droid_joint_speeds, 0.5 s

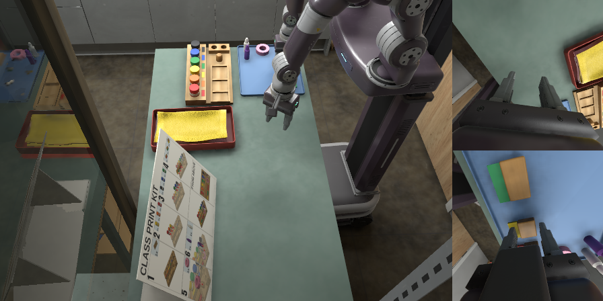R joints 0 2 94 83 17 1 -103, 266 -187 35, 1 1 -100, 100 -7 1, 48. L joints 6 15 40 104 0 21 -135, 379 222 170, -1 0 -100, 78 -63 -1, 50. Torso joints 797. Base. Camera 620 1000 1120, -6 -58 -81, -99 10 0

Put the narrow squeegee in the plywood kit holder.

[0.01, 0.01, 0.03, -0.05, 0.00, 0.00, -0.01, 0.49, 0.00, 0.00, 0.00, 0.00, 0.00, 0.00, 0.00, 0.46, 0.000, 0.000, 0.000, 0.000]
